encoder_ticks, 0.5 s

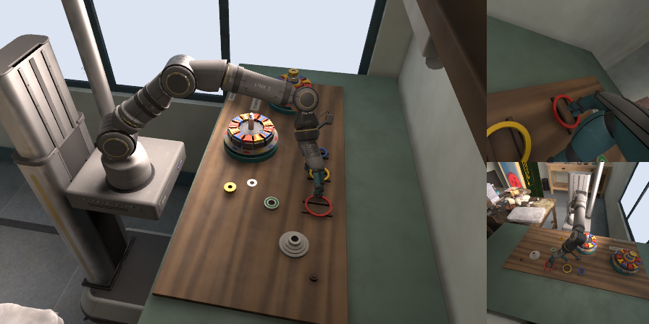R joints -17 41 -12 67 -30 67 88, 604 -8 52, 0 0 -100, 36 -93 0, 81, tips 13 -10 103, 20 89 104, 5 89 105. Torso joints 447. Base. Camera 545 -699 765, -13 71 -69, 98 18 0
1850,2509,1906,2807,1702,2816,3045,81,13,-10,103,20,89,104,5,89,105,447,0,0,2048

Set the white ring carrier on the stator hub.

1938,2444,1885,2881,1709,2742,2954,44,13,12,105,20,69,106,5,67,105,447,0,0,2048
